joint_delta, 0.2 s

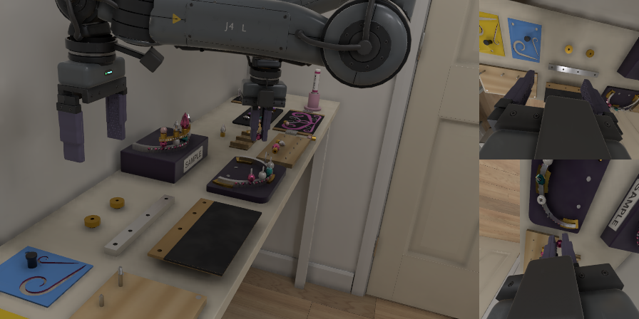R joints 15 32 -57 96 -67 -57 6, 287 -144 899, 0 1 -100, 91 42 1, 14. L joints -1 0 4 99 -2 -98 -2, 426 269 991, 0 0 -100, 0 -100 0, 94. Torso joints 677. Base. Camera 29 817 1247, 27 -88 -38, -94 -33 8

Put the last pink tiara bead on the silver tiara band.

R507477457515479479457487
